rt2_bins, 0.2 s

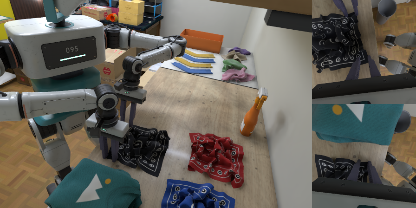R 453 -43 875, 0 0 -100, -88 -47 0, 28. L 348 107 879, 9 -17 -98, -88 -47 0, 28. Base. Camera 887 -285 1466, -56 59 -58, 68 73 9

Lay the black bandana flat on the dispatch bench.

0 128 129 125 128 128 128 200 128 128 127 128 128 128 199 128 128 128
